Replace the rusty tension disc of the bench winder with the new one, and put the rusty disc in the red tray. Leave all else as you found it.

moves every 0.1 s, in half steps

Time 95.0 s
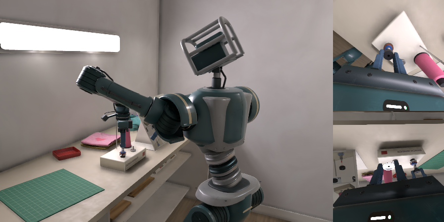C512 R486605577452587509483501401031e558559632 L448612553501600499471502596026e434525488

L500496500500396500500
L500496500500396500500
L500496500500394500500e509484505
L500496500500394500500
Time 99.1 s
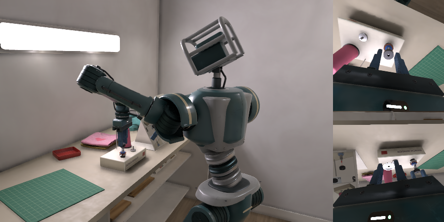C512 R486605577452587509483501401031e558559632 L453611556500600502459502409035e434524488

L500502500500606500500
L500502500500606500500
L500502500500604500500
L500500500500606500500
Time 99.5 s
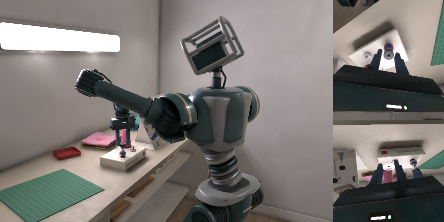C512 R486605577452587509483501401031e558559632 L453611553502600501406502465035e432528487

L500500500500606500500e502498501
L500500500500604500500
L500500500500604500500
L500502500500604500500
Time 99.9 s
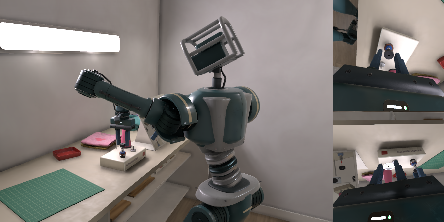C512 R486605577452587509483501401031e558559632 L451611552502600500409502542035e432528487

L500502500500604500500e501494503
L500500500500604500500
L500500500500606500500
L500502500500604500500
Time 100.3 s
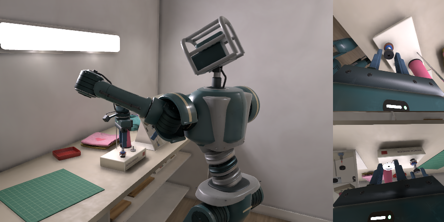C512 R487605577452587509483501401031e558559632 L449612553501600498466502594035e432528487

L497500501500604500500e504494501
L498498499500600500500
L500498500502582501500
L501502498500562500500
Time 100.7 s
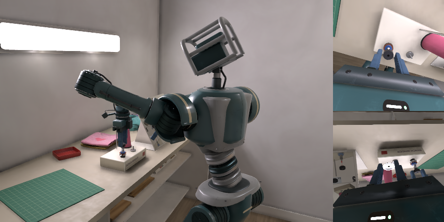C512 R486605577452587509483501401031e558559632 L447611554500600498536502593035e432528487

L500502500500534500500
hold
hold
hold
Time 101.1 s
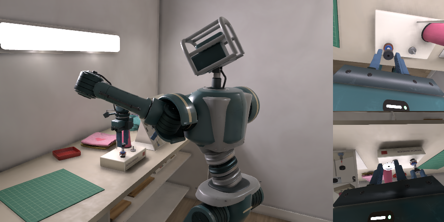C512 R486605577452587509483501401031e558559632 L447612555500600498549502587035e432529487

L500500500500500500493
hold
L500500500500500500493
L500500500500498500493
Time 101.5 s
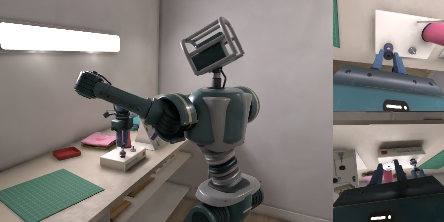C512 R486605577452587509483501401031e558559632 L447612555500600498549502587027e432529487

hold
L500500500500500500500
L500500500500500500493
L500500500500500500504
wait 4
L500500500500478500500
L500500500500454500500
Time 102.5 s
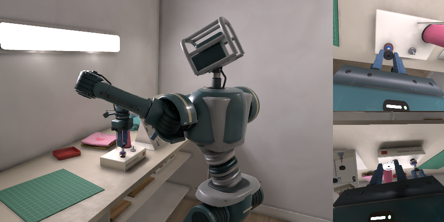C512 R486605577452587509483501401031e558559632 L447612555500600498543502590026e432529487

L500500500500428500500
L500500500500406500500
L502498501500396500500e505488504
L502498501500394500500
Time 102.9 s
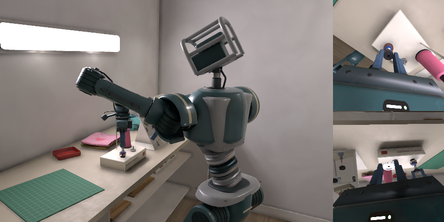C512 R486605577452587509483501401031e558559632 L448611553501600498480502598026e433526488

L500498500500396500500
L500498500500396500500
L500498500500396500500
L500500500500394500500
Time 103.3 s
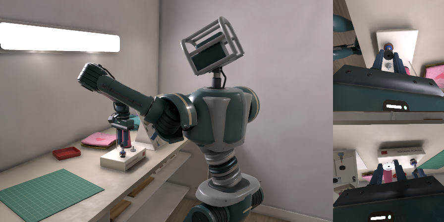C512 R486605577452587509483501401031e558559632 L450611552502600500417502556026e435522489

L500500500500394500500e507486505
L500500500500396500500
L500500500500396500500e500498500
L500498500500396500500
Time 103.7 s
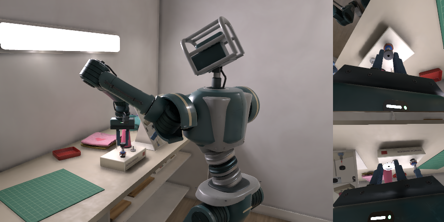C512 R486605577452587509483501401031e558559632 L452611553501600501402501481026e436519490

L500500500500394500500e502496501
L500498500500394500500e497506497
L500498500500394500500
L500500500500394500500e499500497
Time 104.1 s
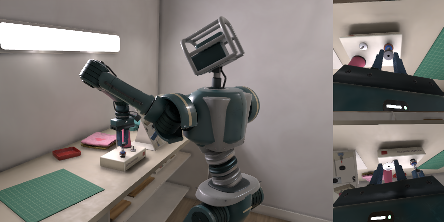C512 R486605577452587509483501401031e558559632 L453611555500600501444501417026e437519490

L502500501500394500500e499502497
L500500500502394501500e501500498
L500498500500394500500e497502497
L500498500500396500500
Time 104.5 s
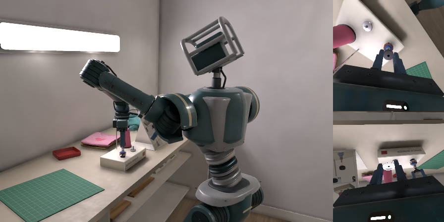C512 R486605577452587509483501401031e558559632 L452611557499600502510502400026e436519490

L500500500500396500500
L502500501500400500500e512482507
L500498500500416500500
L500498500500440500500
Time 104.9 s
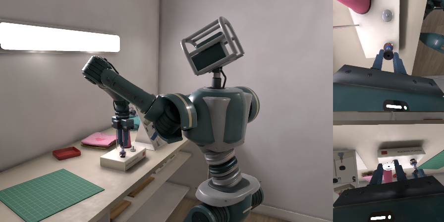C512 R486605577452587509483501401031e558559632 L450611558499600500579501439026e439516491

L500498500500466500500
hold
hold
L500498500
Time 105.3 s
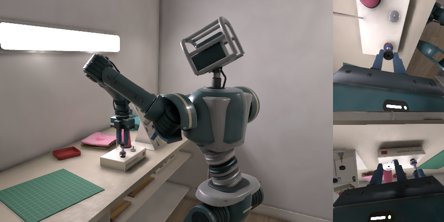C512 R486605577452587509483501401031e558559632 L450610558499600500587501451026e439515492

L500492500
L500488500
L502486501
L500486500
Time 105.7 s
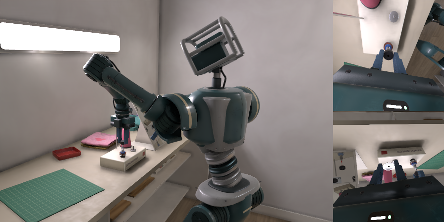C512 R486605577452587509483501401031e558559632 L450608558499600500587501451026e440514491

L500486500
L500488500
L500492500
L500496500
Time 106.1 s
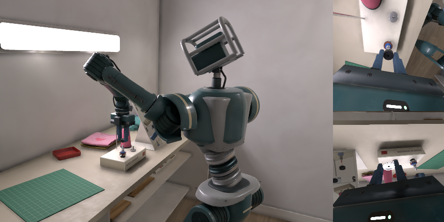C512 R486605577452587509483501401031e558559632 L450606558499600500587501451026e440513490

hold
hold
L496500499500502500500
L496500494500506500500
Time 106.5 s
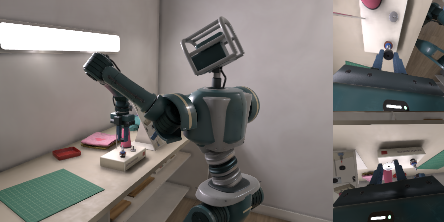C512 R486605577452587509483501401031e558559632 L450606558499600500587501451026e440513489

L491502488500510500500
L487504484500516500500
L485504477500522500500
L482506472500528500500
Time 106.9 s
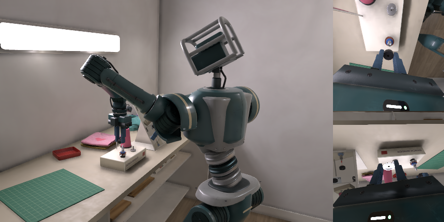C512 R486605577452587509483501401031e558559632 L447606554499600501579502439026e439515485

L478506468500532500500
L474506465500534500500
L473506464499536502500
L471506464499536502500
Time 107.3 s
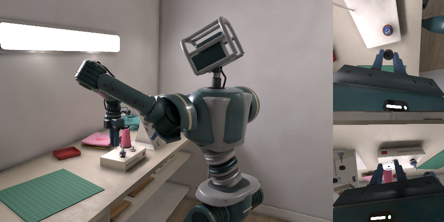C512 R486605577452587509483501401031e558559632 L442608546498600501560502420026e437519476

L473506464500536500500e492530452
L471506462500538500500e493534450
L471508464498536499500
L471508464498536499500
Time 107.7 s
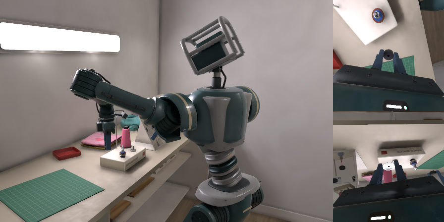C512 R486605577452587509483501401031e558559632 L437609538499600501536501407026e436526466

L472508466500536500500
L473508463499536502500
L473506463499536502500
L473506463500536500500
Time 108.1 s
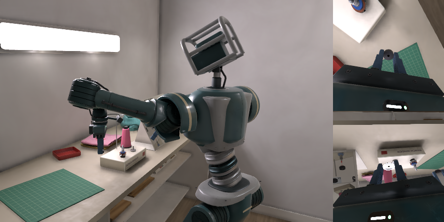C512 R486605577452587509483501401031e558559632 L432611529499600502510502400026e437532457

L473506463500538500500
L473506463500536500500
L473506464498536499500
L471510462497536501500
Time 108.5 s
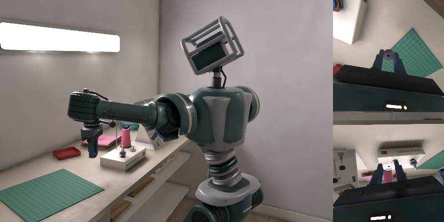C512 R486605577452587509483501401031e558559632 L426612521500600502482502402026e438540448

L468526460499532502500
L465544457500530500500
L463554455500528500500
L467556456500526500500
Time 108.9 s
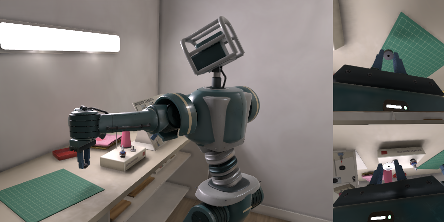C512 R486605577452587509483501401031e558559632 L419622511501600502461502408026e441552441

L471554462499522502500
L477548470499518502500
L487544483
L496538494
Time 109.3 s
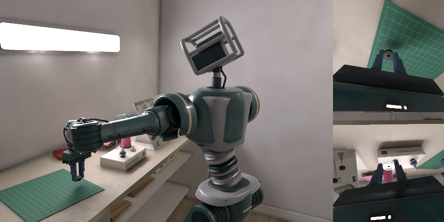C512 R486605577452587509483501401031e558559632 L415631505500600502451502413026e443560438

L499526502
L501516503500500500500
L499510502
L500508500
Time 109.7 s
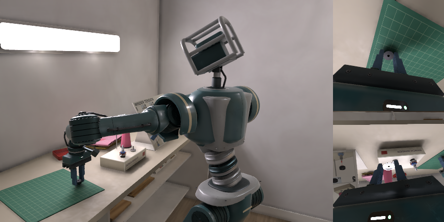C512 R486605577452587509483501401031e558559632 L415636505500600502451501413026e442556440

L500506500
L500508500e498502499
L500508500
L500506500
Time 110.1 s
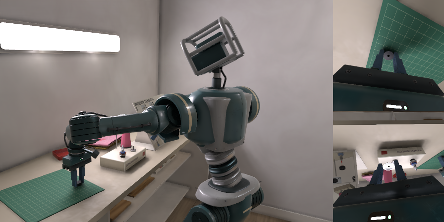C512 R486605577452587509483501401031e558559632 L415637505500600502451501413026e441556440

L500506500
hold
hold
L500504500
L500502500500500500514
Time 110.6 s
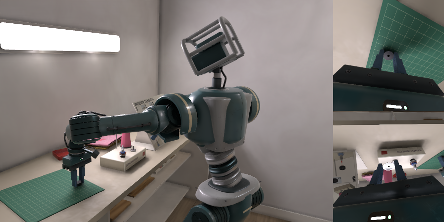C512 R487605577452587509483501401031e558559632 L415637505500600502451501413026e441555440

L500500500500500500511
hold
hold
hold
hold
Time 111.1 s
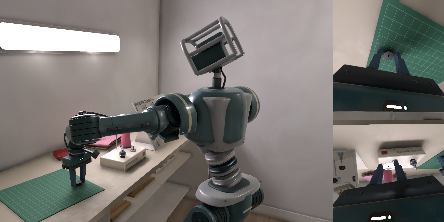C512 R486605577452587509483501401031e558559632 L415637505500600502451501413037e441556440

L500494500500500500494
L500484500
L500470500
L501458503
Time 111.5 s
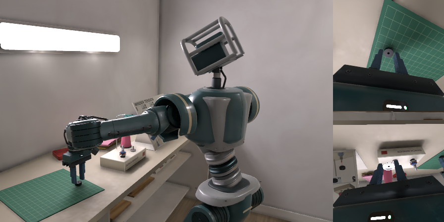C512 R486605577452587509483501401031e558559632 L415632505500600502451502413031e443559439

L512450513
L522448527
L529448538
L535448545
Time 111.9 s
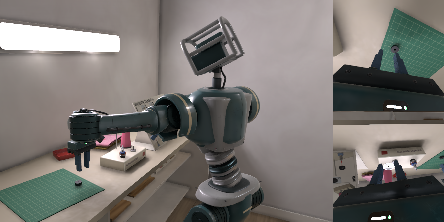C512 R486605577452587509483501401031e558559632 L420621511500600501451501413031e441554440

L537448545e485442531
L535448545e488446532
L537452545
L536456547
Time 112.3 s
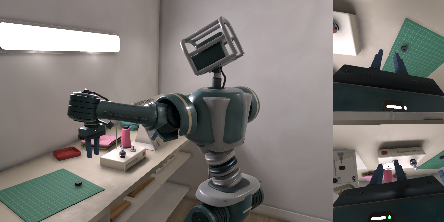C512 R486605577452587509483501401031e558559632 L428610521500600501451501413031e439540448

L538472552
L542486560
L546496561
L546496561
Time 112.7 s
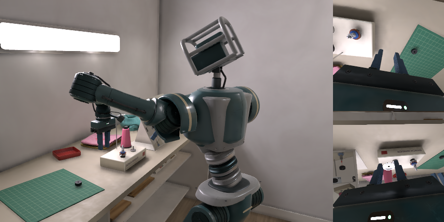C512 R486605577452587509483501401031e558559632 L436607533500600501451501413031e437528461

L544496561
L543496563
L544496561
L543498558
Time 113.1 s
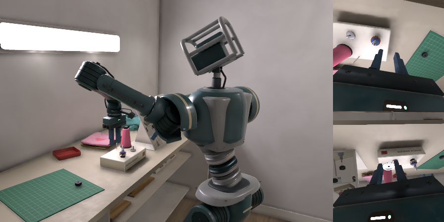C512 R486605577452587509483501401031e558559632 L447606548500600501451501413031e436520477

L535506549
L529512538
L521510525
L514508514
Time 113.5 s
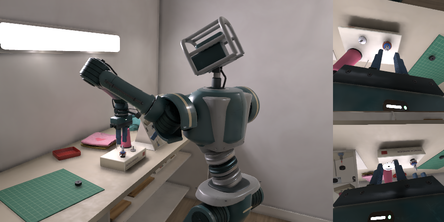C512 R486605577452587509483501401031e558559632 L452608555500600501451501413031e437518488

L506510507
L502516501
L500520500
L500520500e492514504
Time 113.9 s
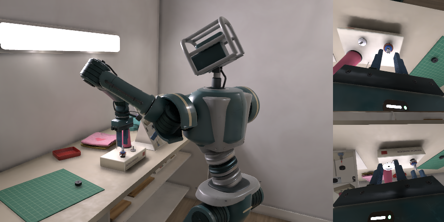C512 R486605577452587509483501401031e558559632 L453612555500600501451501413031e437519490

L500520500
L500520500
L500518500
L502516501
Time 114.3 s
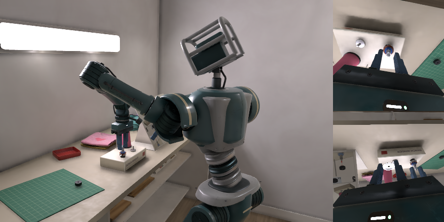C512 R486605577452587509483501401031e558559632 L453616555500600502451501413031e436521492

L500512500
hold
L500500500
hold
L500498500500500500497
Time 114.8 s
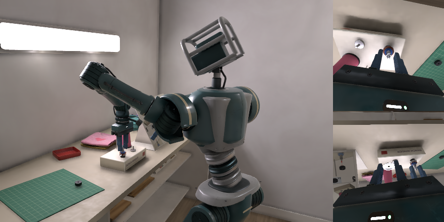C512 R486605577452587509483501401031e558559632 L453617555500600501451501413031e436521492

hold
L500500500500500500497
hold
L500500500500500500497
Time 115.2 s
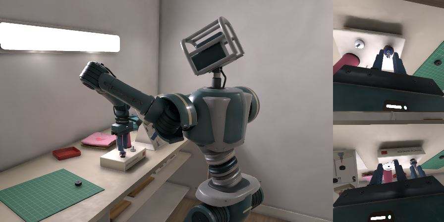C512 R486605577452587509483501401031e558559632 L453617555500600501451501413023e436521492

L500500500
L500500500500500500497
hold
L500500500500500500497
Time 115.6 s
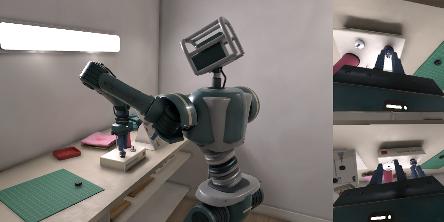C512 R486605577452587509483501401031e558559632 L453617555500600501451501413017e436521492

hold
L500500500500500500497
hold
L500500500500500500497
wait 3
L500498500
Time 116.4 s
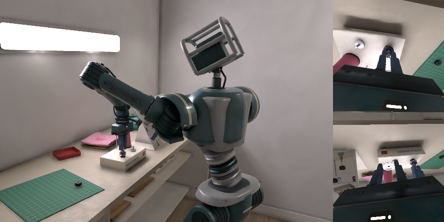C512 R486605577452587509483501401031e558559632 L453617555500600501451501413013e436521492

L500494500
L500490500
L500488500
L500486500
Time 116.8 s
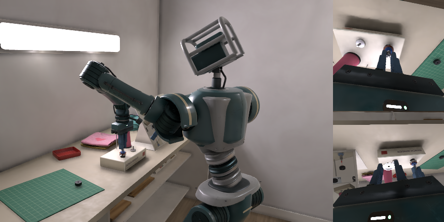C512 R486605577452587509483501401031e558559632 L453615555500600501451501413013e436521491

L502484501
L502484501
L503484499
L500484500
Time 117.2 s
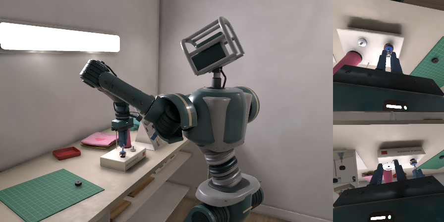C512 R486605577452587509483501401031e558559632 L453611555500600501451501413013e437519490

L500484500
L498484499
L500486500
L500488500
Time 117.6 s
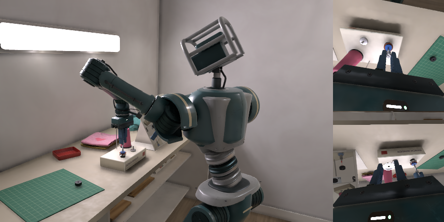C512 R486605577452587509483501401031e558559632 L453608555500600502451501413013e437518489

L500492500
hold
hold
hold
L495500496
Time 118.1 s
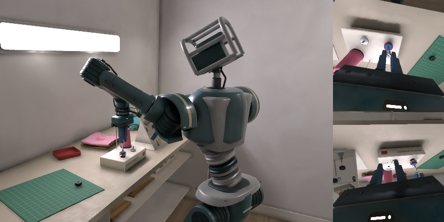C512 R486605577452587509483501401031e558559632 L453607555500600501451501413013e437518488

L489498490
L480496480
L468496471
L455500465
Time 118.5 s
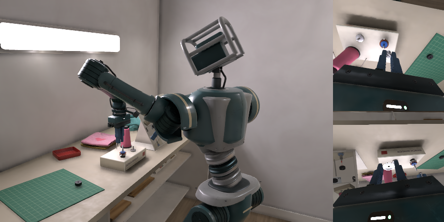C512 R486605577452587509483501401031e558559632 L449606551500600502451502413013e437519483

L447504459
L441506457
L441508457
L442510455
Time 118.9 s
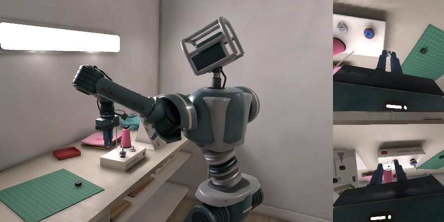C512 R486605577452587509484501401031e558559632 L437608542501600502451502413013e435524472

L444510456
L442510455
L442512455
L442514455
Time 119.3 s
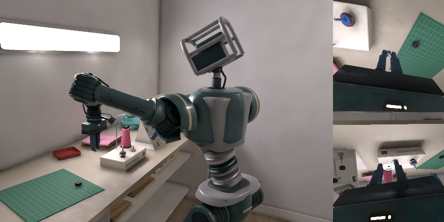C512 R486605577452587509483501401031e558559632 L426610534501600502451502413013e436530462

L443514453e501534462
L446520457
L444528460
L450540462
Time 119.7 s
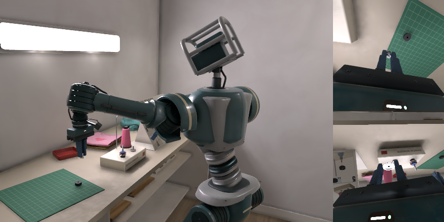C512 R486605577452587509483501401031e558559632 L412614523501600502451502413013e436536456

L456550463
L462552465
L465550468
L476548483
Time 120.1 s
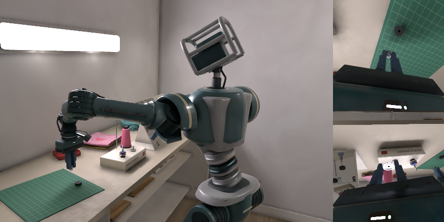C512 R486605577452587509483501401031e558559632 L403625515501600501451502413013e435541455

L491544497
L499534502
L501520503
L500512500
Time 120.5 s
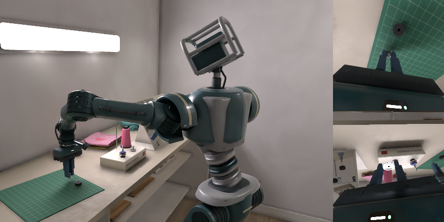C512 R486605577452587509483501401031e558559632 L402633515500600501451501413013e434542457

L499508502
L500506500
L500506500
L500508500
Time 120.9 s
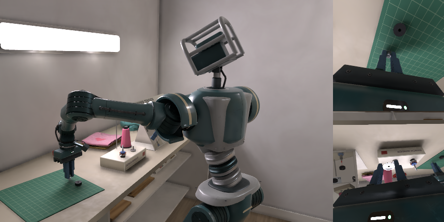C512 R486605577452587509483501401031e558559632 L402634515500600501451501413013e433542458

L500508500
hold
hold
hold
L500500500500500500517
